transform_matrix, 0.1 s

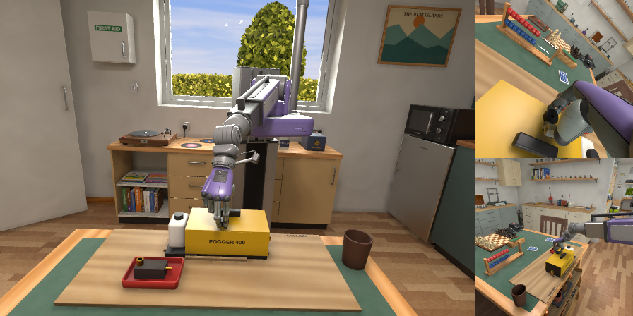R 601 -358 414, 0 1 -100, 91 -42 -1, 21, tips 15 29 122, 24 64 123, 6 65 123, -8 28 66, -17 31 57. Base. Camera 1175 -510 758, -92 29 -28, 29 96 5
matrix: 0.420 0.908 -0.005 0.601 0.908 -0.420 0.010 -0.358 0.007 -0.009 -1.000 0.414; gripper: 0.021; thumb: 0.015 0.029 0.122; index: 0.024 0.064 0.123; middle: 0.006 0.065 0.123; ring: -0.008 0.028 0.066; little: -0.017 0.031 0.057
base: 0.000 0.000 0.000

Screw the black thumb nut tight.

matrix: 0.753 0.658 -0.007 0.600 0.659 -0.753 0.005 -0.357 -0.002 -0.009 -1.000 0.414; gripper: 0.007; thumb: 0.017 0.046 0.116; index: 0.022 0.053 0.120; middle: 0.006 0.053 0.119; ring: -0.008 0.028 0.063; little: -0.016 0.031 0.057
